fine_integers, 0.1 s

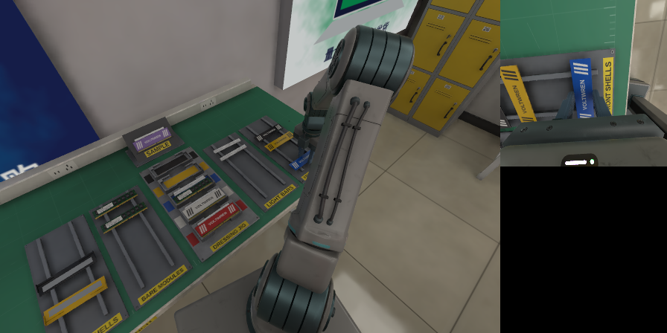R 449 -334 26, 0 -1 -100, -97 -23 0, 34. Base. Camera -6 115 674, 59 -29 -76, -44 -90 0
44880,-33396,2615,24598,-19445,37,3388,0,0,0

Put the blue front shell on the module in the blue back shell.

44947,-32152,4904,24596,-19443,38,2453,2,-1,1
